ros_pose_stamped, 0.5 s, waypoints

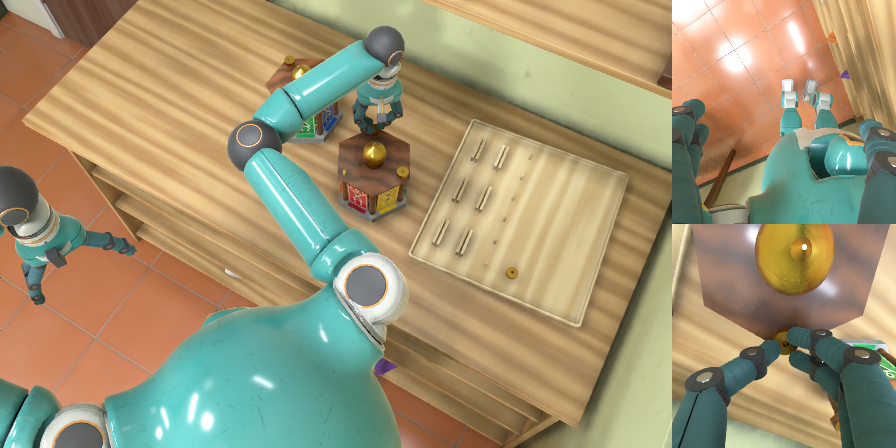R 451 -466 159, 2 4 -100, 40 92 4, 6, tips 0 -12 145, 12 11 146, -12 11 147. L 300 146 376, 0 0 -100, 0 -100 0, 126, tips 0 75 145, 12 -74 147, -12 -74 147. Base. Camera -225 -51 1257, 41 -19 -89, -47 -88 -3
right_pose: {position: {x: 0.4506, y: -0.4663, z: 0.1590}, orientation: {x: 0.205, y: 0.979, z: 0.021, w: 0.006}}
right_gripper: {position: 0.0056}
right_thumb: {thumb_x: 0.0000, thumb_y: -0.0116, thumb_z: 0.1450}
right_index: {index_x: 0.0115, index_y: 0.0109, index_z: 0.1464}
right_middle: {middle_x: -0.0115, middle_y: 0.0114, middle_z: 0.1466}
left_pose: {position: {x: 0.3005, y: 0.1458, z: 0.3760}, orientation: {x: -1.000, y: 0.000, z: -0.001, w: 0.001}}
left_gripper: {position: 0.1261}
left_thumb: {thumb_x: 0.0000, thumb_y: 0.0751, thumb_z: 0.1454}
left_index: {index_x: 0.0115, index_y: -0.0741, index_z: 0.1465}
left_middle: {middle_x: -0.0115, middle_y: -0.0741, middle_z: 0.1465}
base: {forward: 0.0000, left: 0.0000, turn_left: 0.000}

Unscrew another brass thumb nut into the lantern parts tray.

right_pose: {position: {x: 0.4509, y: -0.4640, z: 0.1583}, orientation: {x: 0.710, y: 0.704, z: 0.016, w: 0.013}}
right_gripper: {position: 0.0062}
right_thumb: {thumb_x: 0.0000, thumb_y: -0.0117, thumb_z: 0.1449}
right_index: {index_x: 0.0115, index_y: 0.0112, index_z: 0.1465}
right_middle: {middle_x: -0.0115, middle_y: 0.0117, middle_z: 0.1470}
left_pose: {position: {x: 0.3005, y: 0.1460, z: 0.3760}, orientation: {x: -1.000, y: 0.000, z: -0.001, w: 0.001}}
base: {forward: -0.0001, left: 0.0000, turn_left: 0.000}
